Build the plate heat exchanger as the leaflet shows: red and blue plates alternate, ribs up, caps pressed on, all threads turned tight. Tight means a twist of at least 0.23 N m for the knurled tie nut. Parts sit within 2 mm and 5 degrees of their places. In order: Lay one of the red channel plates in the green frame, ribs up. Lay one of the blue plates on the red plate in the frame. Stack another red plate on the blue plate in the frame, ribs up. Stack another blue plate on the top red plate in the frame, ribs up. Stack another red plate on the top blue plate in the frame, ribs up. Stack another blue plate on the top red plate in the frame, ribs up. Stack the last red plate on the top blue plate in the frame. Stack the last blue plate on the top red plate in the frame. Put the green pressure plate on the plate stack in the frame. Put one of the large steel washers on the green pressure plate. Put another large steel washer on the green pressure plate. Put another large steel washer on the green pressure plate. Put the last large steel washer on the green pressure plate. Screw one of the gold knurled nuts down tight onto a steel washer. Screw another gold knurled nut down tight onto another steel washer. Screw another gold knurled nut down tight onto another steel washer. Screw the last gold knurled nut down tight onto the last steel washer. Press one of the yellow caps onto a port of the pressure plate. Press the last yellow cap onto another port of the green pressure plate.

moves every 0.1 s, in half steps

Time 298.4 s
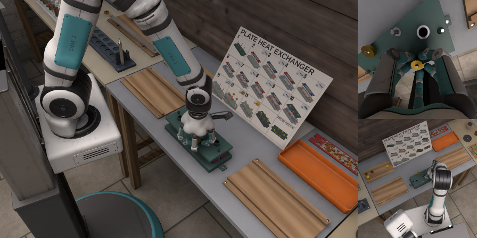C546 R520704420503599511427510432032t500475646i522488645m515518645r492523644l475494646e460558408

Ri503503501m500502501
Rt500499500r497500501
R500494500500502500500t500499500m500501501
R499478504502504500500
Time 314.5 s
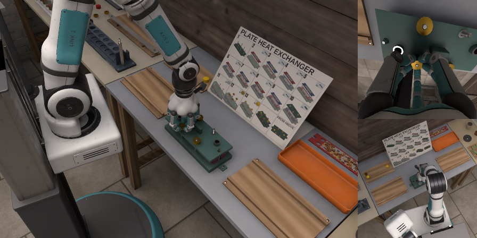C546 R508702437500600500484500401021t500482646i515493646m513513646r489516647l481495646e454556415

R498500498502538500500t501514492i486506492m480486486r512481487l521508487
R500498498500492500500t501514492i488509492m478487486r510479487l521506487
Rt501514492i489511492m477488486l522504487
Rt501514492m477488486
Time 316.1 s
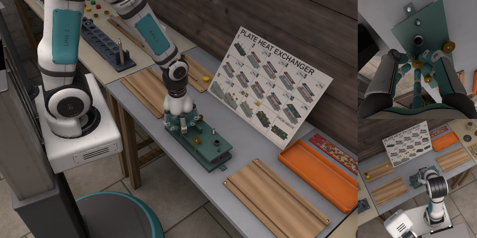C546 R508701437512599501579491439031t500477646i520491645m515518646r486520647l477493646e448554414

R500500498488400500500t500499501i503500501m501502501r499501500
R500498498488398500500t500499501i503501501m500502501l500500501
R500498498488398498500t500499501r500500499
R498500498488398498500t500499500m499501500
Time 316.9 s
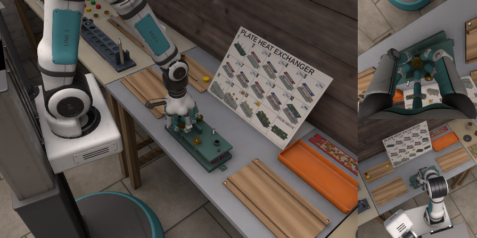C546 R508701437513599501561491579034t500475646i523492646m515520647r485521646l476493647e448555414

R498500500488398500500
R498498498488400500500
R500498498488400498500
R500498498488398498500
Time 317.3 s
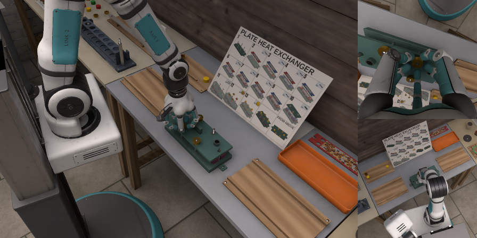C546 R508701437512599502489500599034t500475646i523492646m515520647r485521646l476493647e448555414

R498500498486398498500
R498500498486398498500
R500500498488398498500
R500498498488400500500
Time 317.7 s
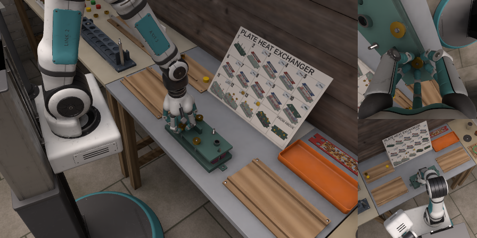C546 R508701437512599501422509562034t500475646i523492646m515520647r485521646l476493647e448555414

R500498498488400500500
R498500498488402498500t500501500i499501500m499499500r500499500l502500500
R498504498492424499500t500504500i496502500m497496500r502496500l505501500
R498506500494450499500l505501500
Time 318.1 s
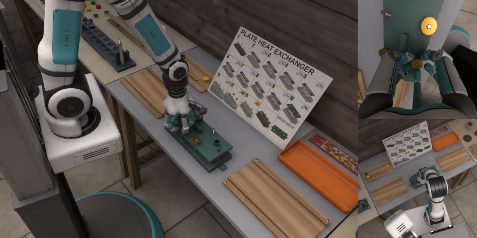C546 R508702437512599501401512502033t500476646i523492647m515520647r485520646l477493647e449555414

R500504498496476499500t500504500i495502500m497496500r503496500l506502500
R500502498500492500500t500504500i495501500m497496500r503496500l505502500
Rt500505500i500499500m500499500r503496500l501500499
Rt500502499i496501498m497496498r502498499l505501498
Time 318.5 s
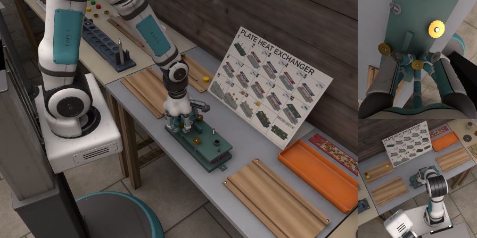C546 R508702437512599501402512485024t500480647i520494647m512517648r488516647l481494648e449555414

R498502498500506500500t500507496i488503493m492489493r506492494l513504492
R498502498504540501500t500512493i480506489m488483488r511486489l521507488
R498500498510578502500t500512493
R498500498512596500500t500510494i485505492m489487491r508489493l517506491
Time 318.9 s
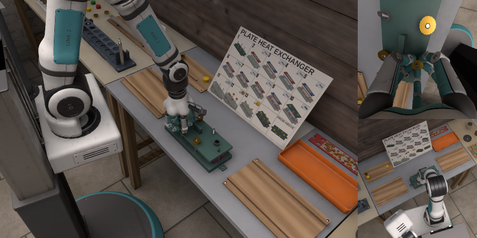C546 R508703437512599501402512516021t500481646i518494646m512515646r490514645l482494647e449555414

R498500498512602500500t500512493i483506490m488486490r509488491l519506489
R498498498514602502500t500513493i481506489m486484489r510485490l522507487
R498500498514600502500m487484488r511485489l522507486
R498500498512600500500m487484488l522508486
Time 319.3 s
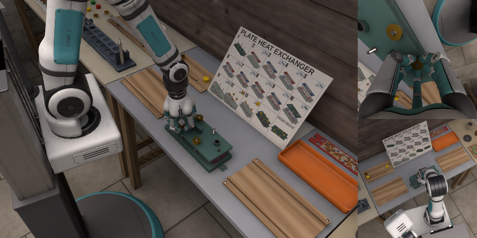C546 R508703436512599501441506580021t500482646i517495645m511515646r489514646l482494647e450555414

R498498500512602500500t500513493
R498498500514602500500
R498500500514602500500
R500500500514600500500
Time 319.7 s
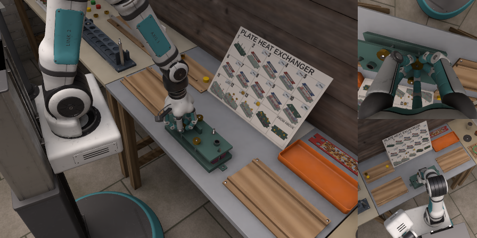C546 R508703436512599500514498599021t500482645i517495645m511515646r488515646l482494647e450555414

R500498500514600500500m487483488r513484488l523508486
R500498500514602500500
R500500500514602500500
R500500500514600500500t500511494i482503490m486482486r513483486
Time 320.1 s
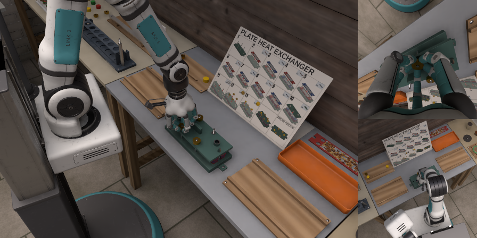C546 R508703436511599501579491561021t500483645i517496645m511516647r489516647l482494647e450555414

R500498500514600500500
R500498500512602498500
R500500500512602498500
R500500500514600500500
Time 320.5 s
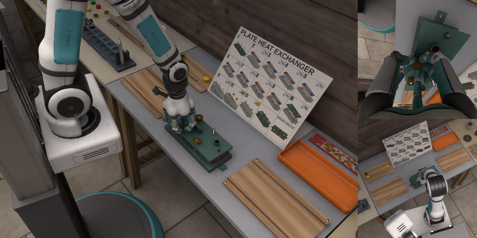C546 R508703436512599500599488488021t500483644i518495645m512516647r490516646l483495646e450555415

R502498498514600500500
R502498498512602498500t500509495m484482485r511481486l521507487
R500498500512602498500i481505489m483483486r510482487l520507487
R500498498512600500500t500510495m482483485
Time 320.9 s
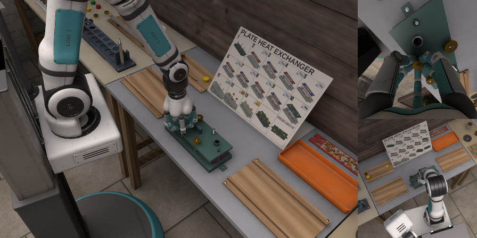C546 R508703437512599501562494422021t500483644i518495646m513516647r490516646l483495646e450555414

R500498498512600500500
R500500498512602498500
R500500498512602498500
R500498498512600500500
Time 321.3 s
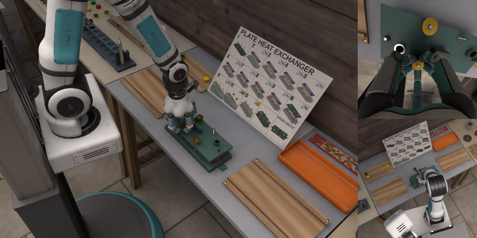C546 R508703437512599501489502401021t500482645i519495646m512515647r490515645l483495646e450555414

R500498498512600500500i480506488m482483485r509483489l519508489
R500500498512602500500t500509495i483505490m484486487r508486491l516507490
R500496498510572500500t500505498i491502496m492493495r504493496l509504496
R500492498502520500500t500501500i500499500m500500501r501500500l501500500
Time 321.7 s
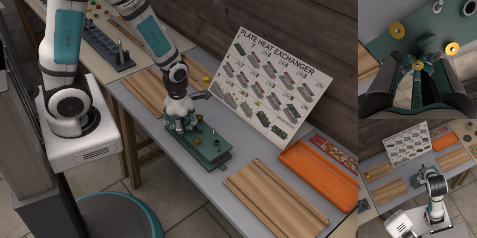C546 R508703437512599502429510430021t500481646i519495646m512515646r489514645l482494646e450555414

R500490498496468499500t500500499i501500500m501501501r501501500l501500500
R500492498490426498500t500500499r501501500l500500499
R498496498488404498500t500499499i500499499m501500499r501500499
R498498498488398498500t500499500i501499500m501501499r501500499l500501499
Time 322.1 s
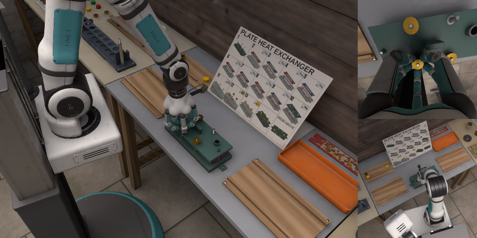C546 R508702437512599501468505405025t500480645i521494647m513517648r488517646l481493647e449555414

R501498496488396498500t500497500i502499500m502502499r500502499l498500499
R500498498488396498500i502499500
R500500498488398500500
R498500498488398500500t500501500
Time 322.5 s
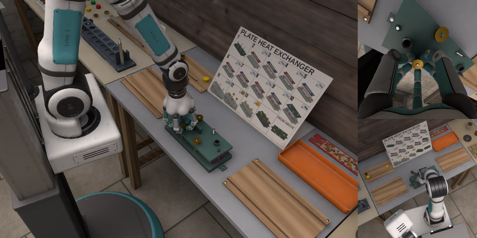C546 R508702437512599501545496411030t500477645i522493647m515519647r488518645l479493646e449555414

R498498498488396498500t500501500
R498498498488396498500i501500500l499499500
R500500498486396498500t500498501m500501500r499500501l498499501
R500500498486398498500r498501501
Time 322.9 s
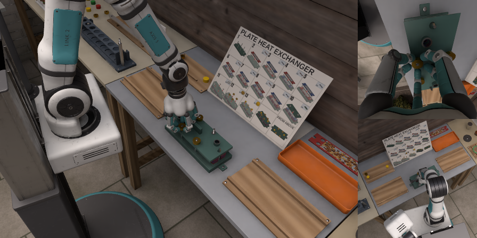C546 R508702436513599501595488470030t500478646i523493647m515519647r488519645l479493646e449555414

R500498498488398500500
R500498498488396500500t500498500
R498498498488396498500t500499500i500499500l499500500
R498500498488398498500
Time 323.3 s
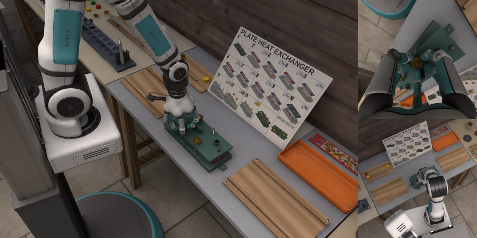C546 R508702436512599502588488547033t500476646i523493647m515520647r486519646l477492646e448555414

R500500498486398498500
R500498500486396498500
R498498500488396500500
R498498498488398500500
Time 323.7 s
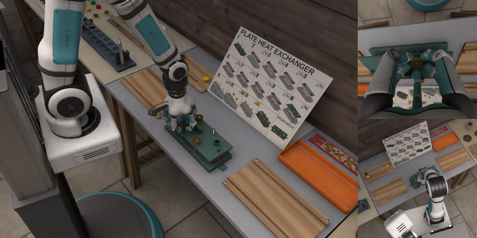C546 R508702437512599501528495596033t500476646i523492647m515520647r486519646l477492646e449555414

R500500498488398498500
R500500498488396498500
R498498498486396498500
R500498498486398498500
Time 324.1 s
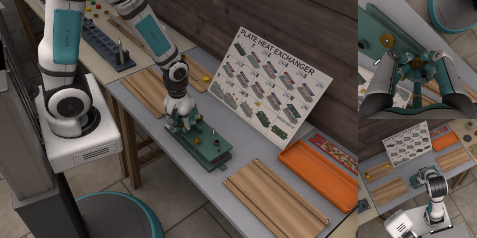C546 R508702437512599501452505587033t500476646i523492647m515520647r486519646l477492646e448555414

R500498498488398498500
R500500498488398498500
R498500498488398498500
R498498498486396500500
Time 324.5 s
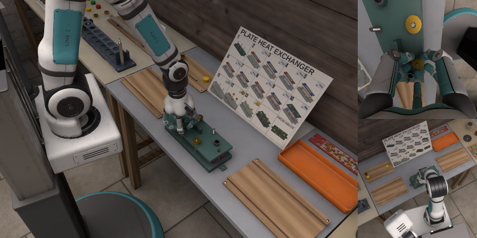C546 R508702437512599501405511527033t500476646i523492647m515520647r486519646l477492646e449555414

R498500498488412498500t500503500i497501500m498497500r502498500l503501500
R500506498494440499500t500504500i495502500m497496500r502497500l504501500
R500506498496466499500t500504500m497496500r503496500
R500502498498486500500t500504500i495502500m496496500r503496500l504502500
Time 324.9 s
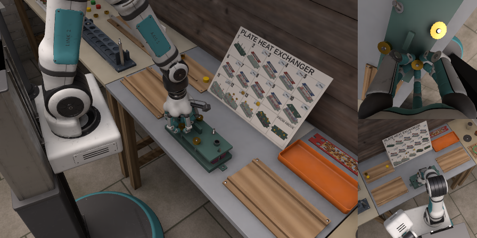C546 R508703436512599501403512480027t500479646i520493647m513517647r487518646l479493646e450555414

Rt500504500i498501499m499500499r503496500l504502500
Rt500501500i497501499m498498499r501499500l501501500
Rt500505497i490503495m494492495r505493495l509503495
R498502498504524501500t500510494i484505491m490486491r509488491l515505491
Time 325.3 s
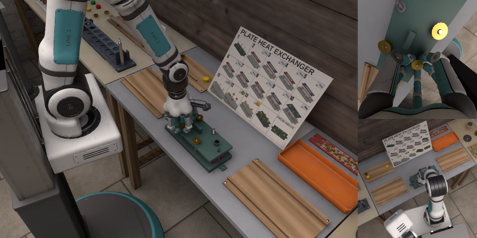C546 R508703437512599501403512479023t500481646i519494647m512516647r489515646l481494647e450555414

R498502498508566501500
R500500500512594502500m490488492
R500500500512600500500i485505491r508488492
R498500498512602500500t500512493i482506489m488486490r510486490l517506489
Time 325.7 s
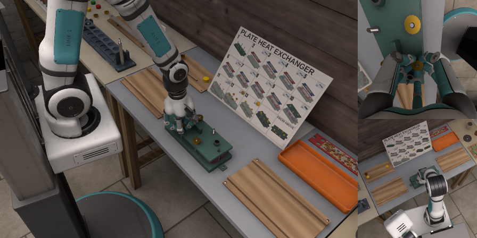C546 R508703436512599501412511546021t500481646i518494646m512515646r490515646l482494646e450555415

R498498500514602500500t500513492i480507488m486484488r511484488l520506487
R500498500514602502500t500513493i481507489
R500498500514602502500m487485489
R500498500514602500500i481506489
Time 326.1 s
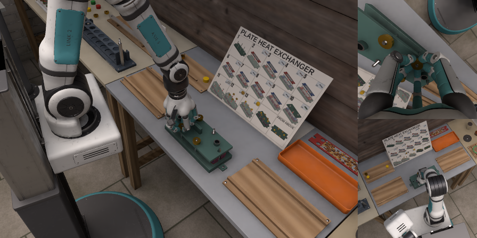C546 R508703437512599501470503595021t500481645i517494646m512514646r489515646l481496646e450555415

R500500498514604500500l521502487
R500500500514604500500
R500500500514602500500l520506488
R500498500514602500500
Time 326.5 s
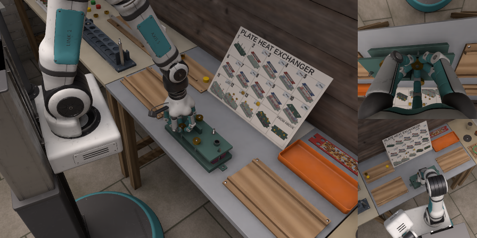C546 R508703436512599501546494588021t500482645i517495645m511515646r489515646l482493646e450555415

R500498500514602500500
R500500500514602500500t500511494i482505490m487484488r513483487l520506487
R500500500514604500500
R500500500514604500500
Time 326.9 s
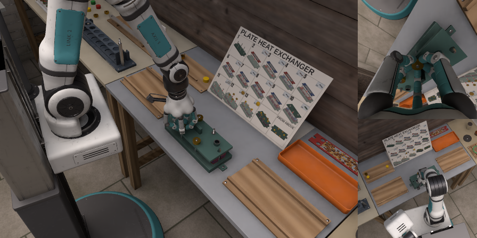C546 R508703436511599501595489529021t500483644i517495645m512516647r489516646l483494645e450555415

R500498500512602500500
R500498500512602500500t500510495i481504490m486483487r512481487l519506489
R500500500514602498500
R500498500514602498500
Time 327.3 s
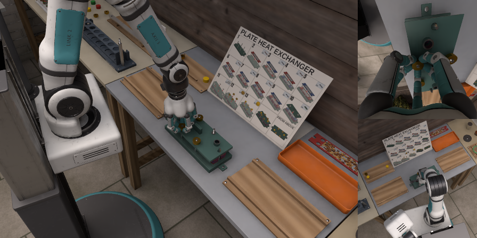C546 R508703437512599501588490453021t500483644i518495646m512515647r490516646l483494645e450555415

R500498498512602500500
R502500498512602500500i480505488m484485486r512481486l518506489
R500500500512602500500
R500500498512602500500
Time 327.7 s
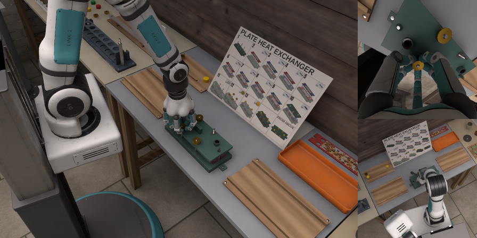C546 R508703437512599501529497404021t500483645i518495647m513515647r490516646l483495645e450555415

R500500498512602500500m483484486r511482487l517506490
R500500498512604500500
R500500498512604500500
R500500498512602500500i481508488r510482488
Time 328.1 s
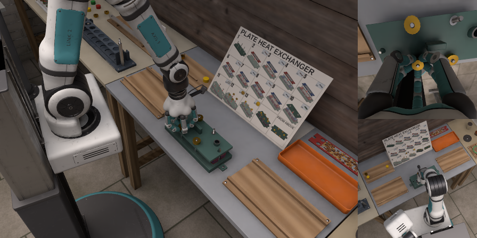C546 R508703437512599501453506412021t500482645i518494647m513514646r491515645l483494645e450555415

R500498498512590500500t500508496i486505492m488489491r507487492l512504493
R500494498506544499500t500503499i495501498m496497498r502497498l504502498
R500490500498490498500t500500499i500499500m501500500r501501500l500501500
R500490500492440499500t500500499i500499500m501501500r501501500
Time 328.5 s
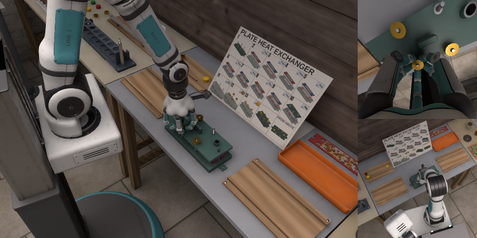C546 R508703437512599501438508422024t500481646i520494648m513516647r489517646l481494646e450555414

R498492498490408498500t500499499i500499499r501501499l500500499
R498496498488398498500t500499500i500499499m501500499r501500499l500500499
R500498498488398498500t500497500i502498499m502502500r500502499l498499499
R500500498488398500500t500497500m502502500
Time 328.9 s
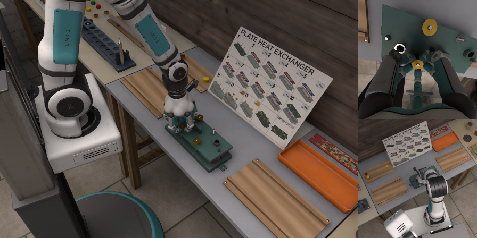C546 R508702437512599501510500401028t500479645i520492647m515517647r489518646l480493645e449555414

R500500498488396500500t500498500i502499500
R498500498488396498500l499500500
R498498498488398498500t500501500
R498498498486398498500i501500500m500501500r499500500
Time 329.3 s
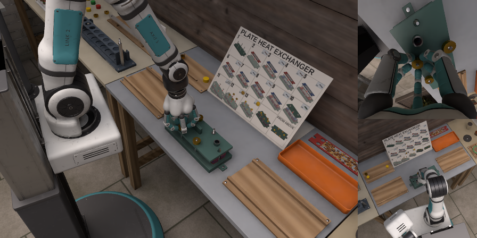C546 R508702437512599502571492430030t500477645i522492647m516518647r488519645l479493645e449555414

R500500498486396498500t500499501i502500500r498500501l499500501
R500500498488396500500t500498501m499502500r498501501l498499501
R500498498488398500500r498501501
R498498498488398498500t500498501l498499501
